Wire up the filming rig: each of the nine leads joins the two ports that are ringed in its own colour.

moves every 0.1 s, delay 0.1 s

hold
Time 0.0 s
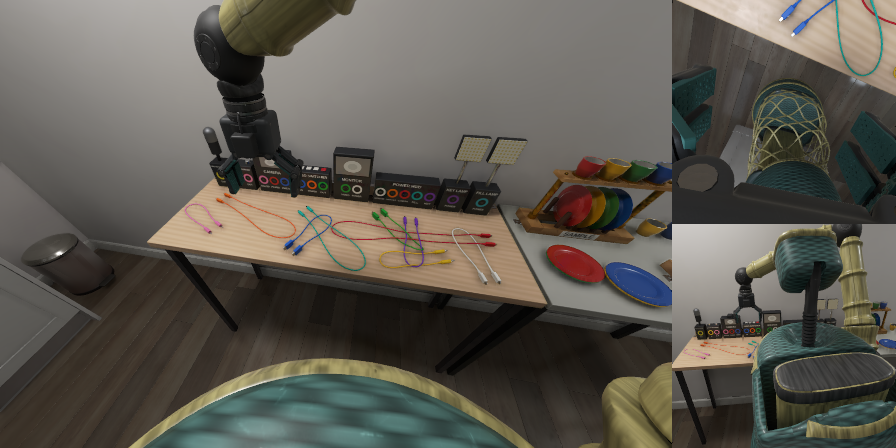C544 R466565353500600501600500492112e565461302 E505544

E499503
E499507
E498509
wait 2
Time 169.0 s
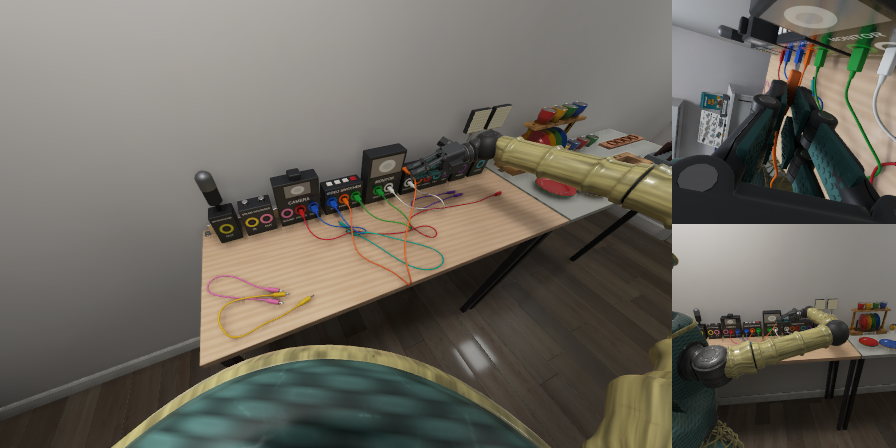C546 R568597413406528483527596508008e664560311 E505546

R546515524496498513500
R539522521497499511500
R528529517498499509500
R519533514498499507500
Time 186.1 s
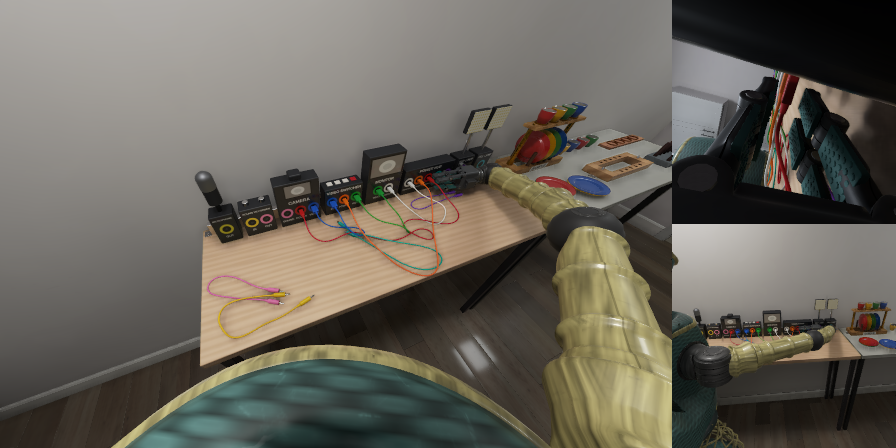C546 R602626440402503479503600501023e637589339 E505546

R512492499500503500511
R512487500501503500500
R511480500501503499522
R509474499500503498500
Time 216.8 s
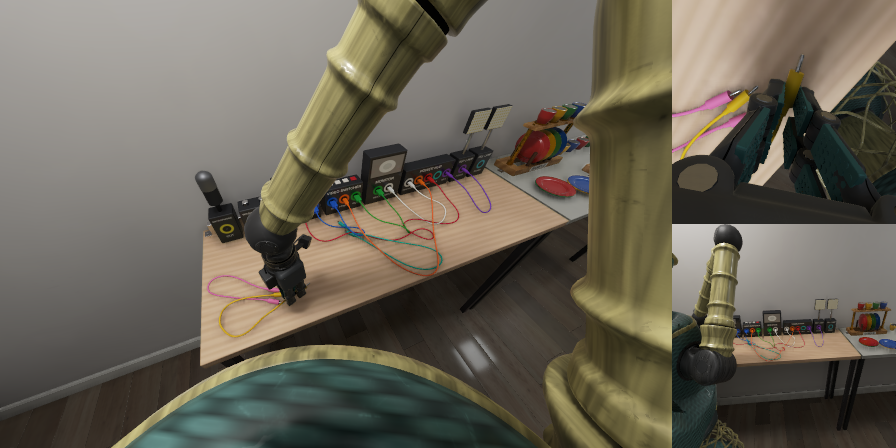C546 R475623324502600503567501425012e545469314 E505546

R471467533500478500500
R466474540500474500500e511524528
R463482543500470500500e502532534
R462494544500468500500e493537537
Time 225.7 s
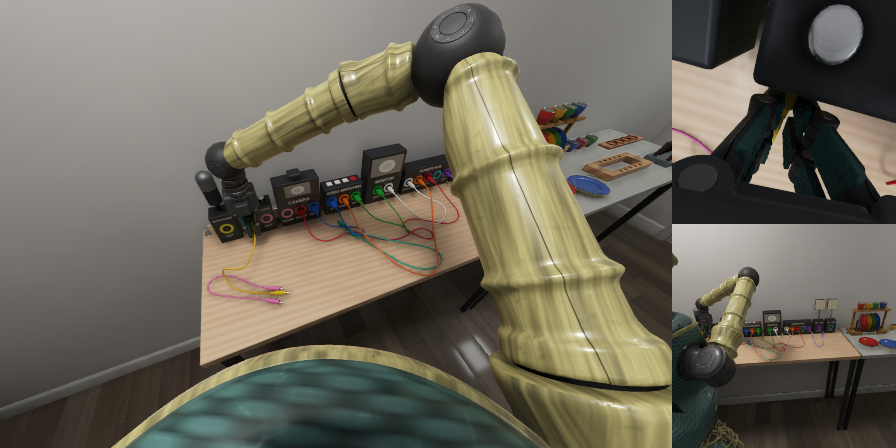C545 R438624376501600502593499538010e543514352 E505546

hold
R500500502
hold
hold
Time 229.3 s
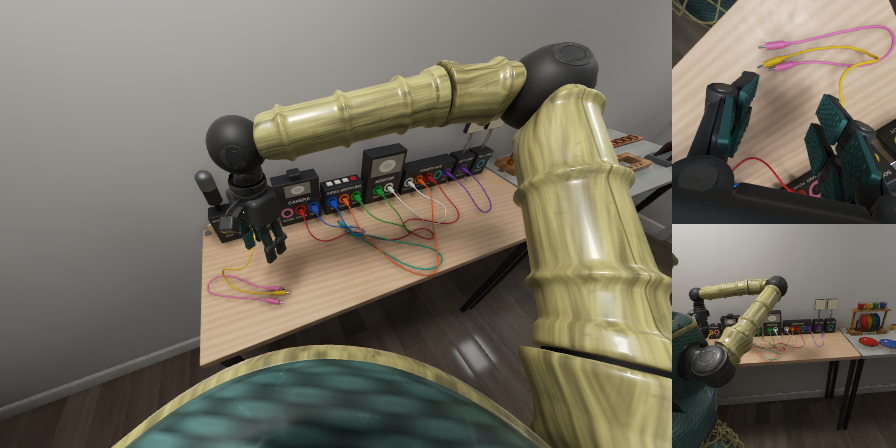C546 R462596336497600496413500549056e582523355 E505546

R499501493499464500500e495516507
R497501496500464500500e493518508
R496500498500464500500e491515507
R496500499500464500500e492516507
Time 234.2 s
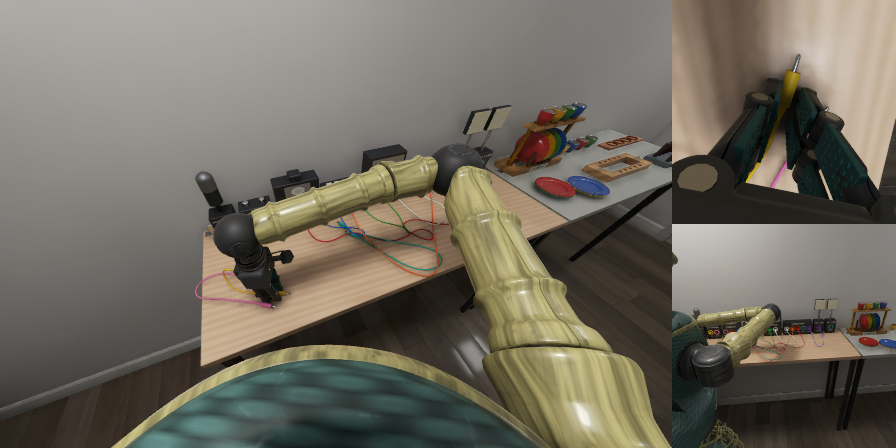C546 R459637329507600500504500400017e568567367 E505546

R500500500500500500483
R500500500
hold
hold
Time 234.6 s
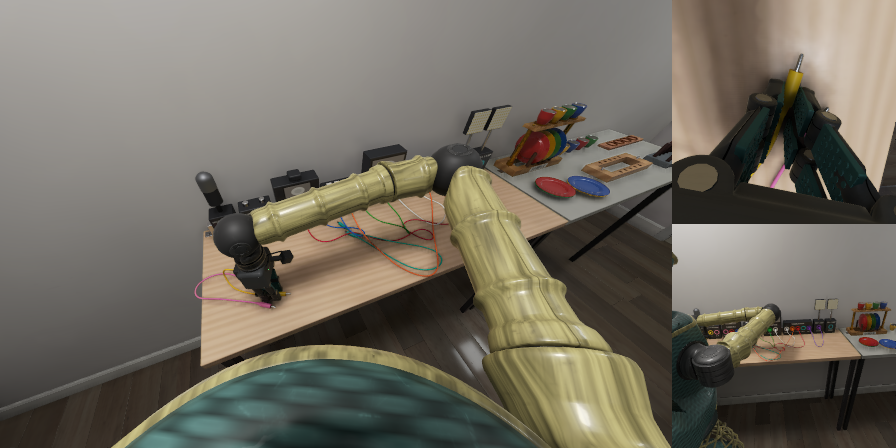C546 R458637329507600501504500400011e568567367 E505546

hold
hold
R500499500
R500497500
R500492500
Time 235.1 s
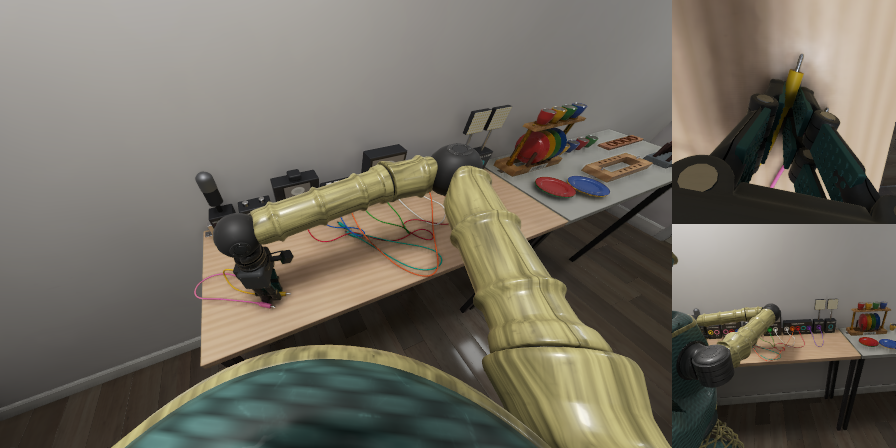C546 R458637329507600500504500400011e568567367 E505546

R500487500500501500500e500495499
R500480500500503500500e501493499
R500472501500506500500e503487499
R500463502500510500500e503479498
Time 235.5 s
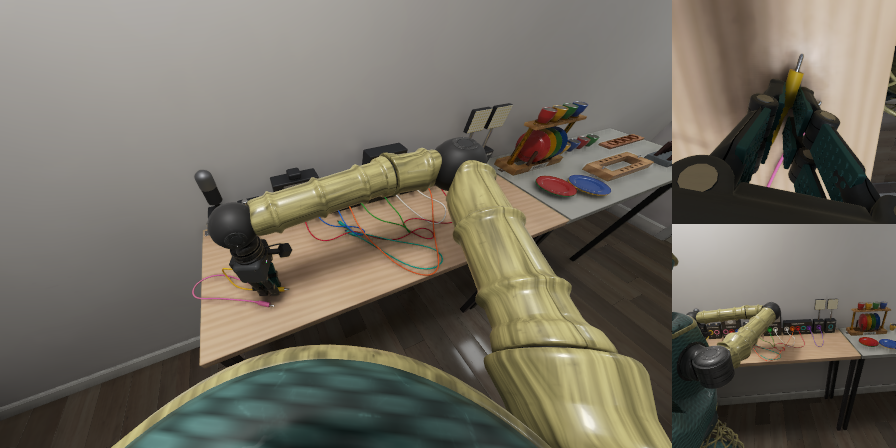C546 R458629329507600500501500400011e568564366 E505546

R500461502500514500500e503476497
R500461502500520500500e502475496
R500464503499525499500e503476496
R501472504499530499500e505479496
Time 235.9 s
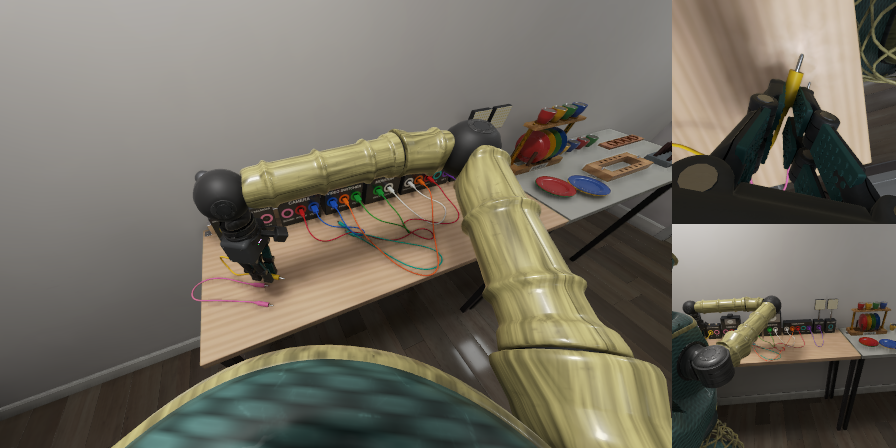C546 R459612330507600499475500403011e570554365 E505546

R500479506500534500500e506482496
R499487507500536500500e506485496
R497493508500537500500e506488497
R495496511500537500500e503489497
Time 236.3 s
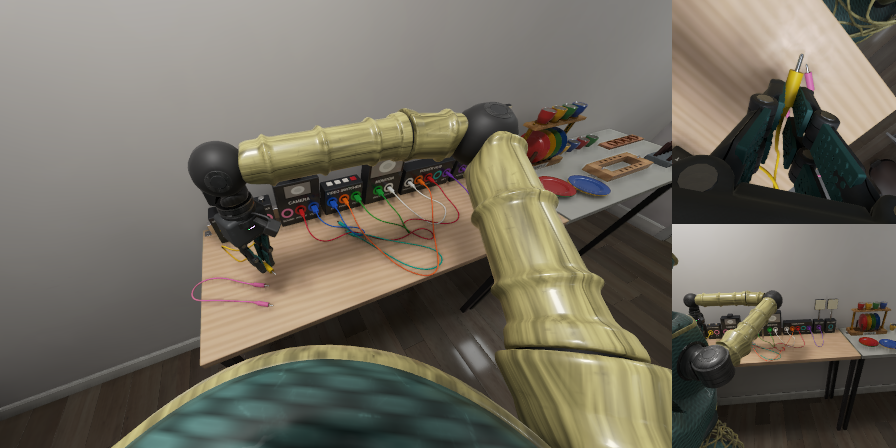C546 R458604332505600495430500428011e572545363 E505546

R493499512500537500500e501488497
R491500513499538500500e499489497
R489499514500537500500e498491498
R488500514500537500500e496491498
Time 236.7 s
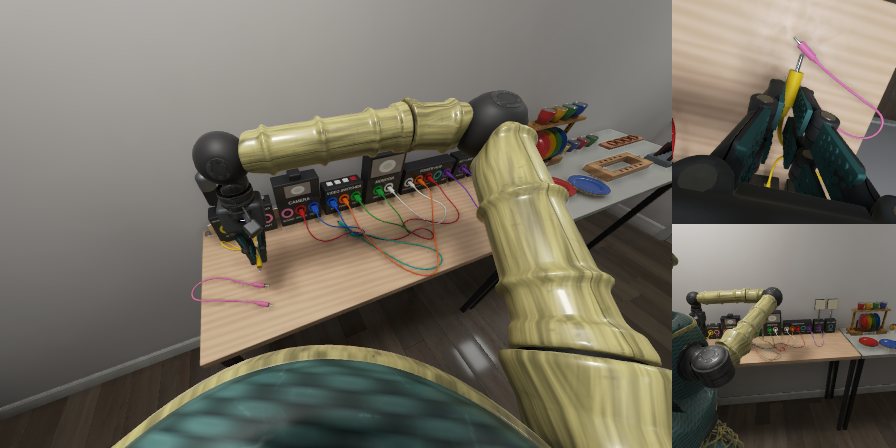C546 R455603338502600492403500478011e573540362 E505546

R487500514500537500500e496490498
R487500513500537500500e494488497
R487500513500537500500e494487497
R486500512500537500500e493487497
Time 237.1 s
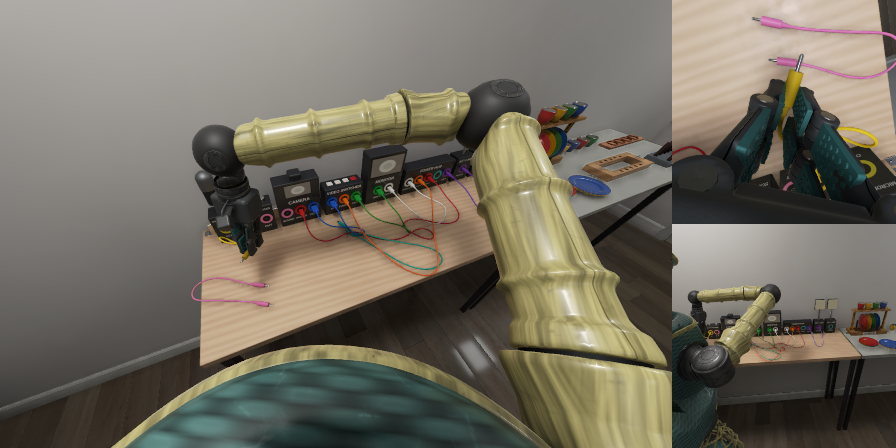C546 R449603344498600492406500533011e570536361 E505546

R485499512500538500500e491485496
R485500511501538500500e490485496
R485500510501537500500e489486496
R485500509500537501500e487485495
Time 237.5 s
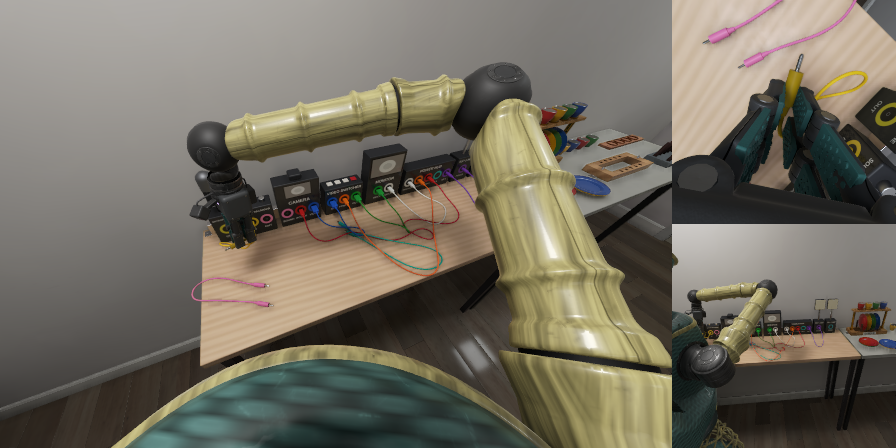C546 R443604349494600495439500579011e566530360 E505546

R484499510500538501500e486483494
R483499510500538500500e483482493
R482500508500537500500e480483493
R483501508500537500500e479482492
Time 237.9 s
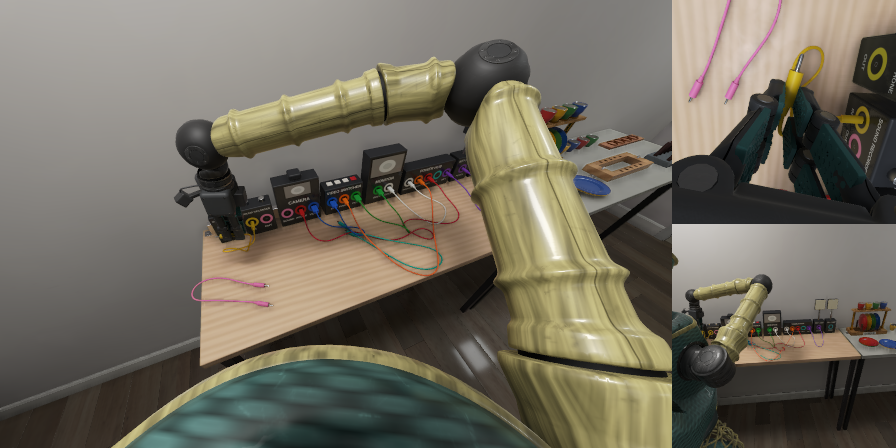C546 R436603354492600499492500600011e559523357 E505546

R483502507500537500500e478482492
R485506506501537500500e478485492
R486510505501537500500e477486491
R488516504500536500500e477489492
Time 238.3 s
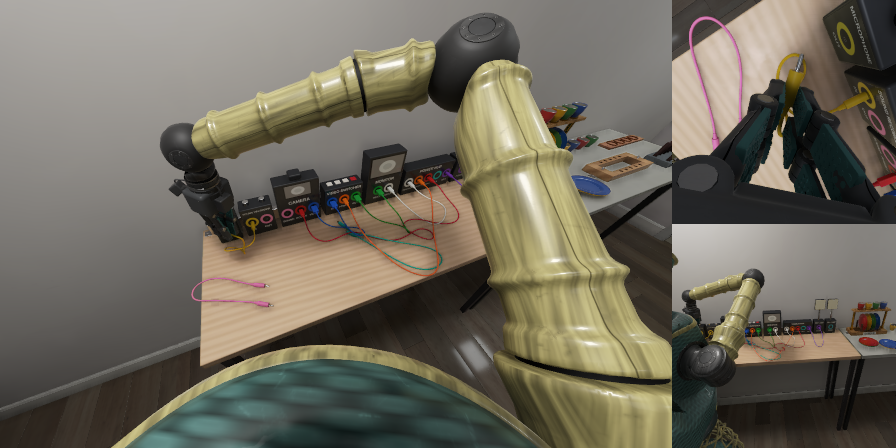C546 R429606357493600504546499589011e550516354 E505546

R490521503500534500500e477492493
R492524503500530500500e479496495
R493525504500526500500e480499497
R494521505501519500500e483501498
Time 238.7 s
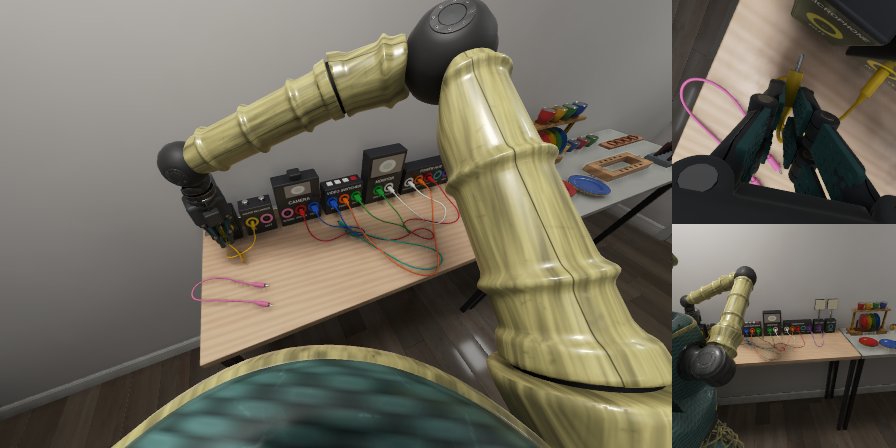C546 R425615358496600507583499556011e540512351 E505546

R495518506501514500500
R496512507500509500500
R497507507500505501500
R498504505500503501500
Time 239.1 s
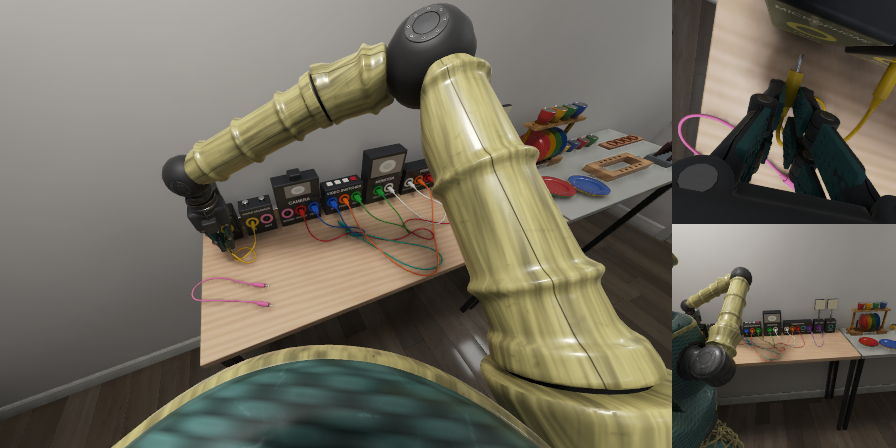C546 R423622361497600508592499539011e533514350 E505546

R498501504
hold
R499500501
hold
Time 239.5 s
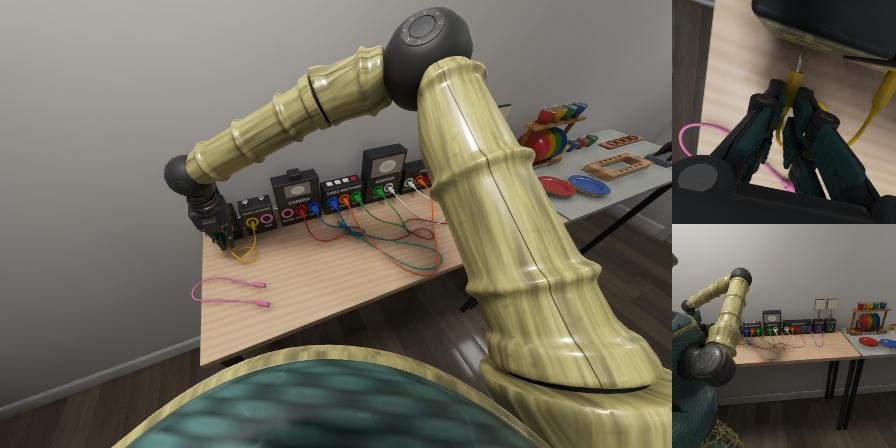C546 R422623363497600508593500537011e533514350 E505546

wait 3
R501499500500500499500
R501499501499500499500
hold
R499500502499500499500
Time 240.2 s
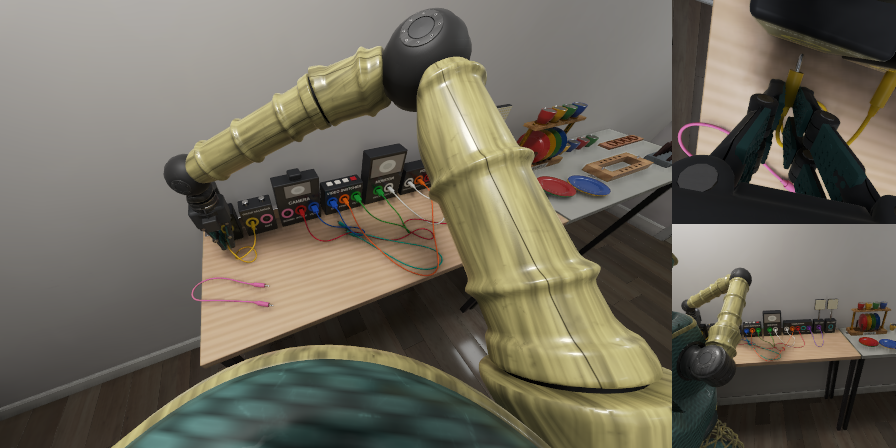C546 R422623363498600507593499537011e532515351 E505546

R499500502
R499500503499500500500
R499499504
R499499505
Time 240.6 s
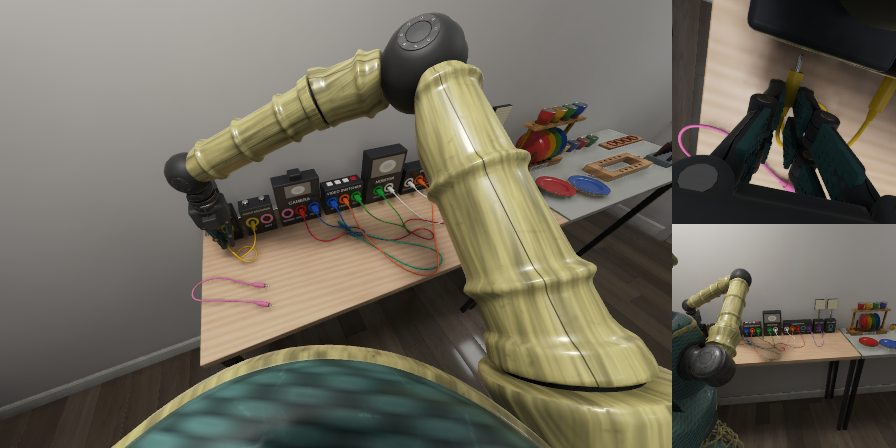C546 R422623364498600506593499538011e532516351 E505546

R498500504
R498500503
R499500503
R499500503e500504502
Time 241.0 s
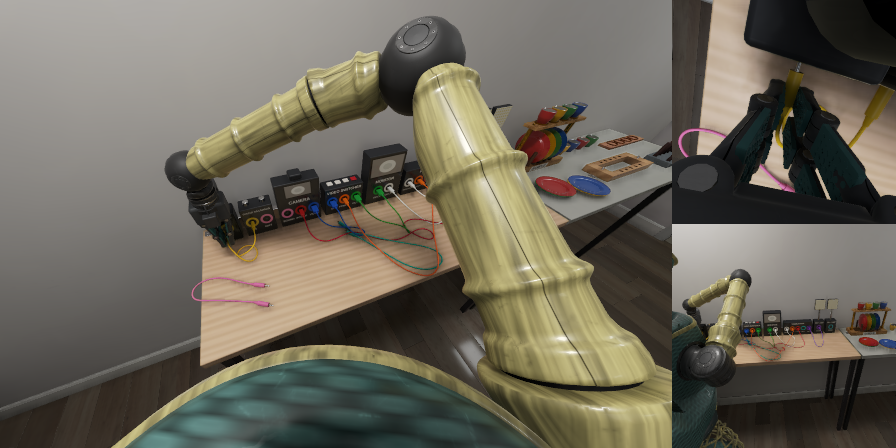C546 R421623366498600506593499538011e531517351 E505546

R499500503
hold
hold
R499500503
R499500504
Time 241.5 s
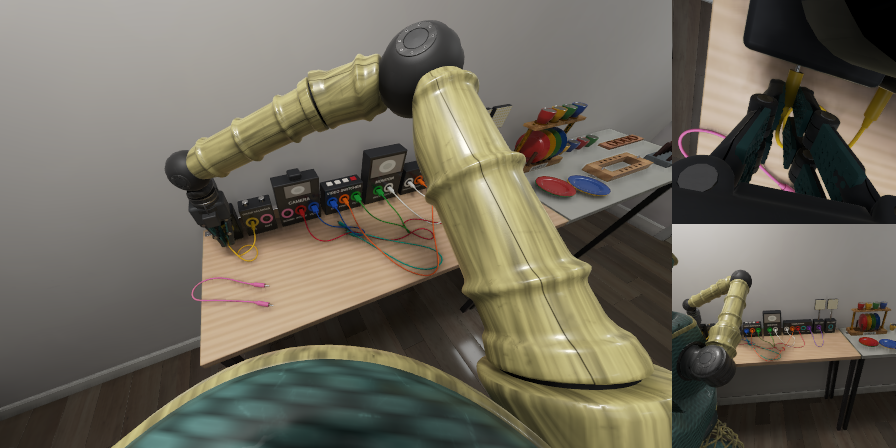C545 R421623366498600506593499538011e532518352 E505546

R498500505
R498500506
R498500506
R497500508501500500500
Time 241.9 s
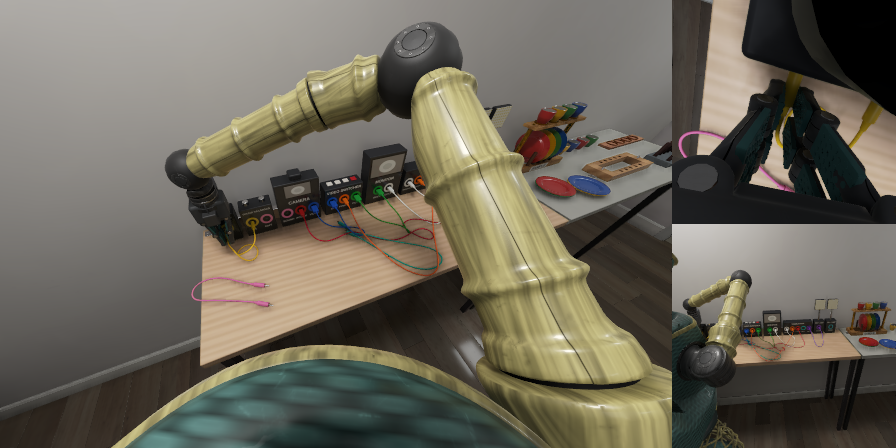C545 R420623367499600505593499538011e531518352 E505546

R497500509
R497500509
R497500509
R497500508
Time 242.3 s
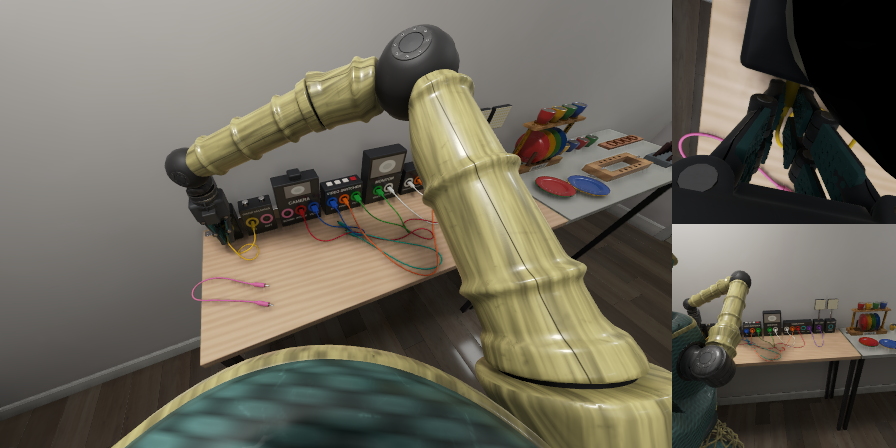C545 R420622368499600505593499538011e530519352 E505546

hold
R498500505
R499499504
R499499503
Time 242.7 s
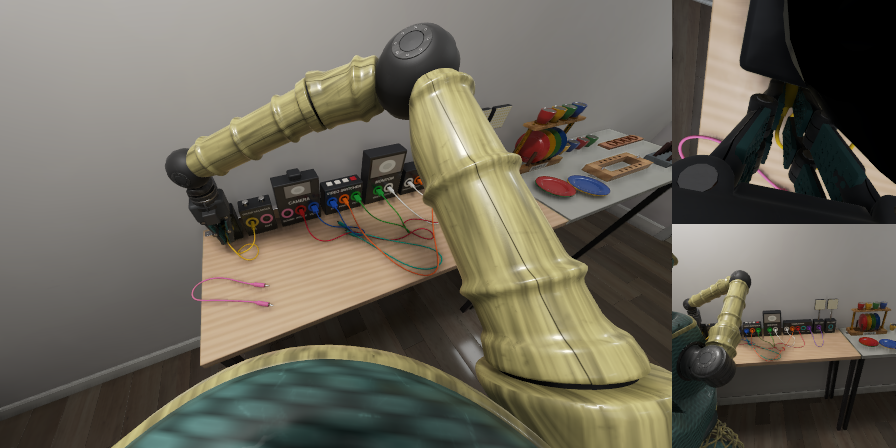C545 R420623368499600506593499538011e530518352 E505546

R500499502
hold
hold
R500500501500500500515
hold
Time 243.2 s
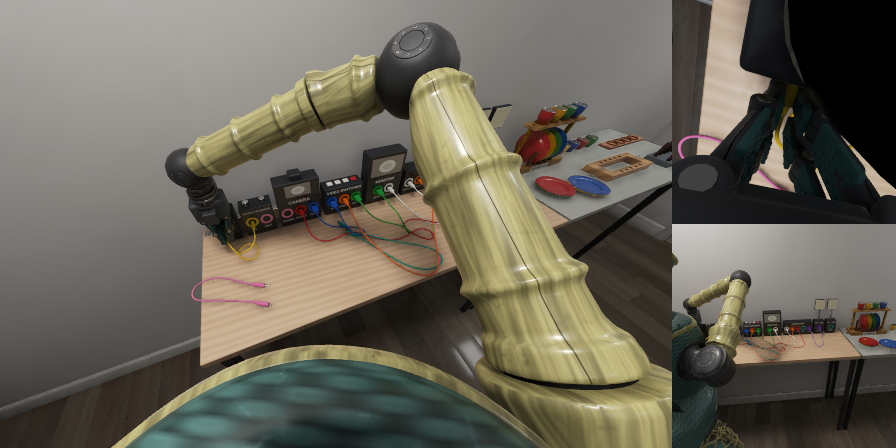C546 R420623368499600506593499538011e531518352 E505546

hold
hold
R500499501500500500500
hold
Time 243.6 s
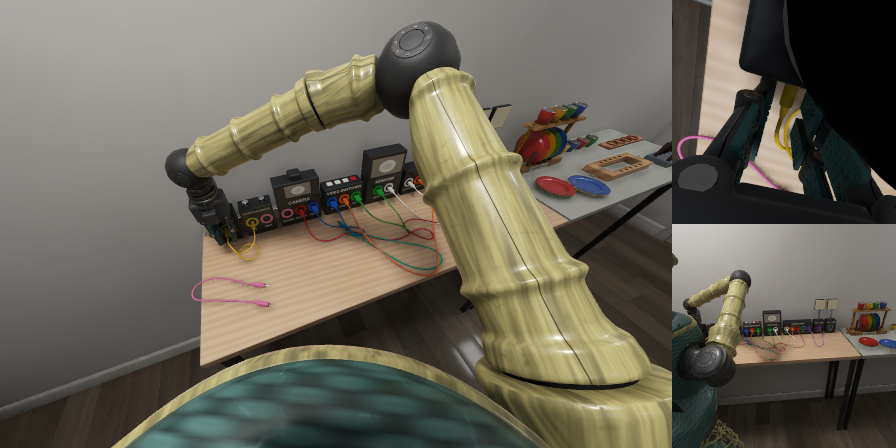C546 R420623368499600506593499538026e531518352 E505546

R500497500
R500495499
R501491498e504498500
R501486497e505496499
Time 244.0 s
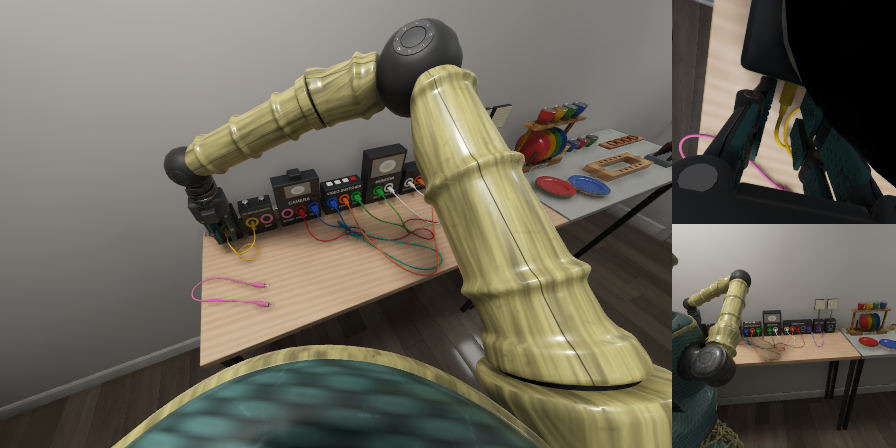C546 R420621368499600506593499538026e531517351 E505546

R502480497500498500510e506492497
R503475496500496500500e508489496
R503472495500492500514e510490497
R505472495500488500500e512492498
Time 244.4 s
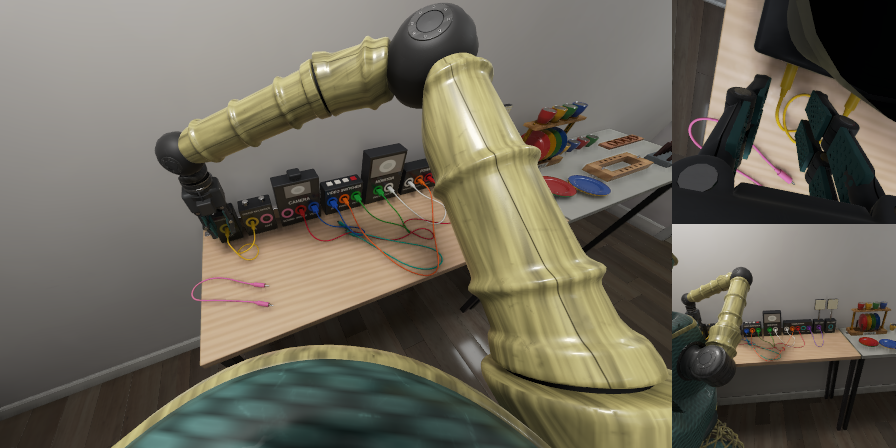C546 R421611367498600506591499542039e534514350 E505546

R506474496500483500510e515495500
R508478495499477500500e517500503
R509484494499472500500e518505506
R511490494500468500500e519509507
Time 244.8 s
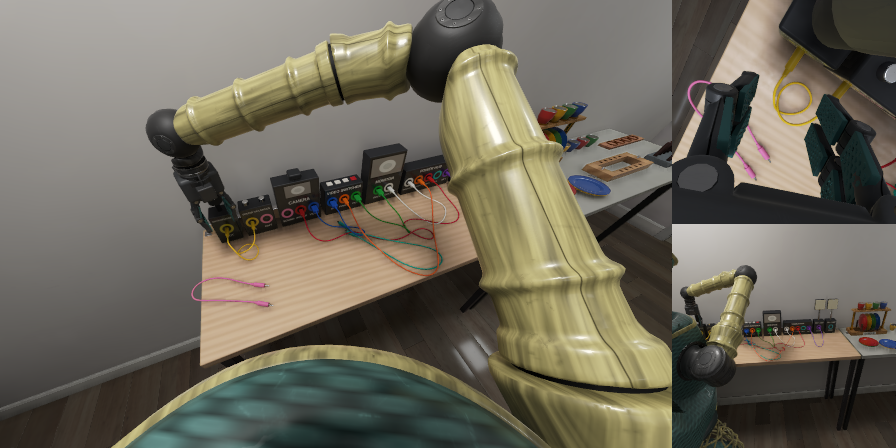C546 R424601364496600505574499567056e540511350 E505546

R511495494500465500500e518513509
R511498494500463500500e517516510
R511499493500463499500e515516509
R510500494500463499500e514517508
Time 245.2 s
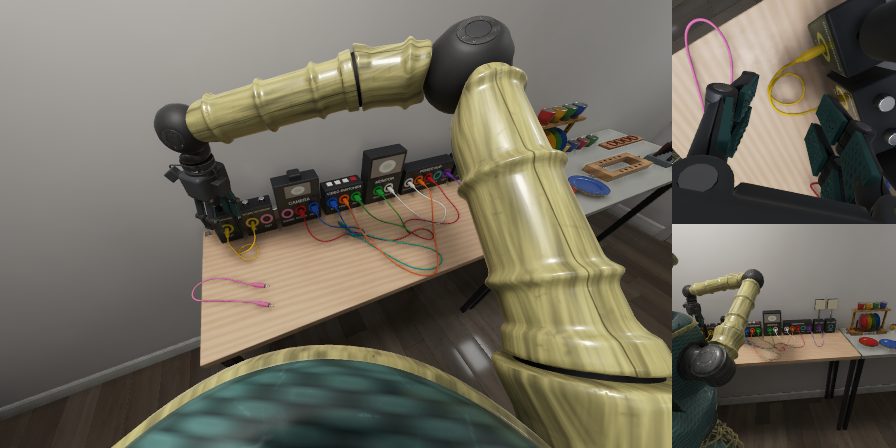C546 R429599362495600503529499596056e549517354 E505546

R509500493499463500500e512517508
R509500494499463500500e511517508
R508500494500462500500e509516507
R507500493501462499500e507516506
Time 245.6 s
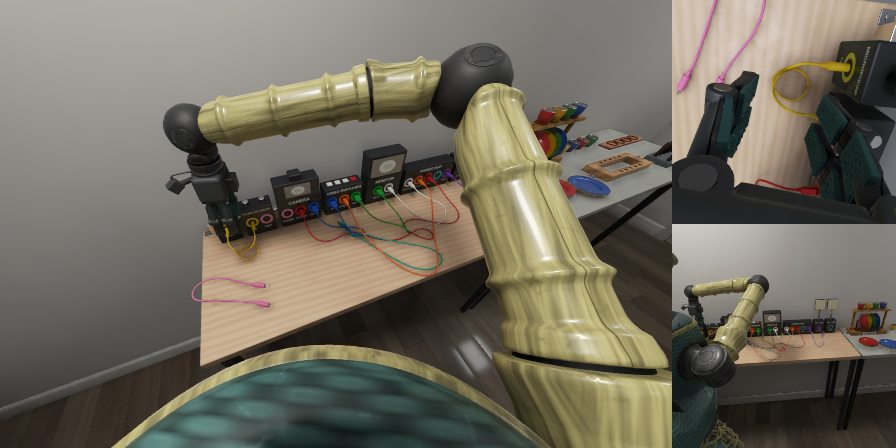C546 R433599359495600499473500596056e554524358 E505546

R506500492500463499500e505515505
R506500493500462500500e505514505
R506500493500463500500e504513505
R505500491500463500500e502512504
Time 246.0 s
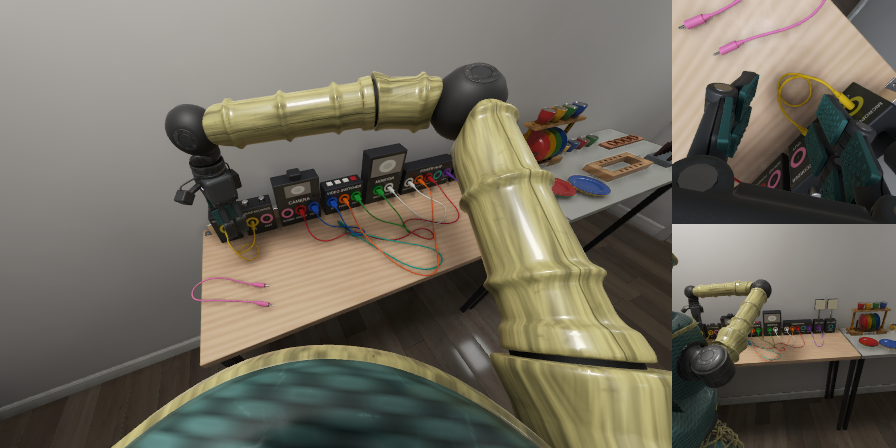C546 R436599356497600497425499566056e557530360 E505546

R504500490500463499500e501513504
R504500490501463500500e500513504
R504500490501463500500e501510503
R505500489500462500500e500511503
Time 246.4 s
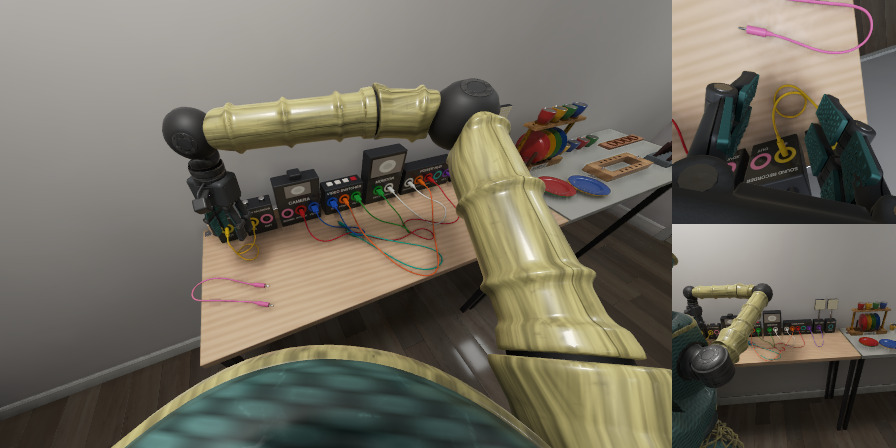C546 R438599352499600497401499515056e558536362 E505546

R504501488500462500500e500511503
R504503488501463500500e500511503
R504507486501463500500e499513503
R505512485500462500500e499514503
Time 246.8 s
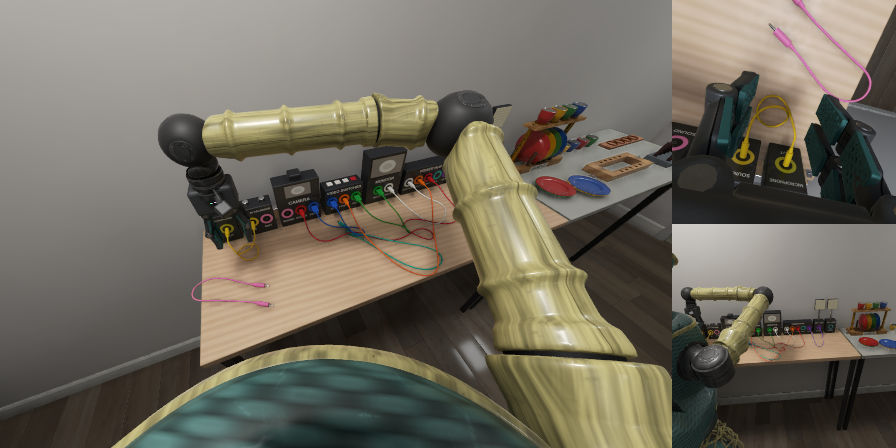C546 R440600346501600498409500458056e558541363 E505546

R505519486500463500500e500518504
R505527487500464500500e500523505
R505533487500466500500e500526505
R504537488500468500500e499525504
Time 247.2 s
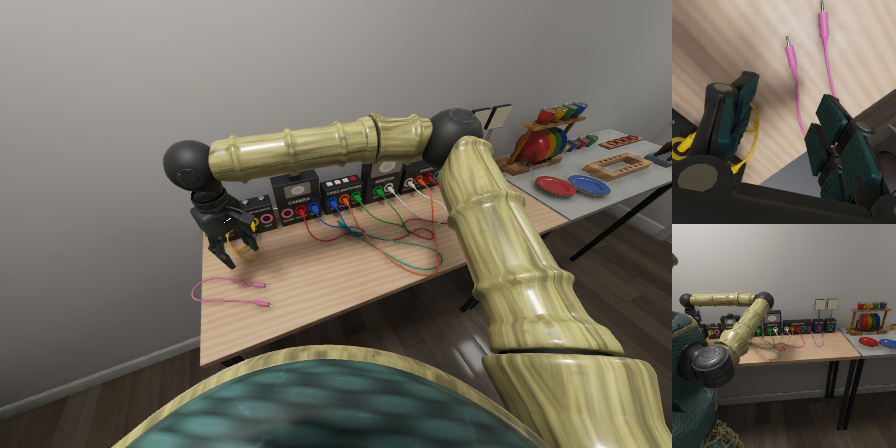C546 R442610340502600499445500417056e558549365 E505546

R503535490500472500500e498522503
R503531492500477500500e498520502
R502525494500483500500e500516502
R501518497500489500500e499510501
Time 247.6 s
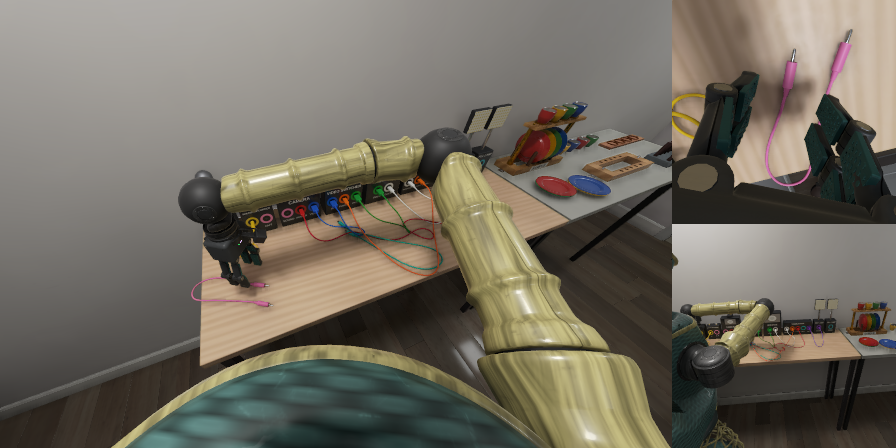C546 R443624336503600500482500402056e558558366 E505546

R500510498500493500500e501506501
R500506498
R500502500500499500500
hold
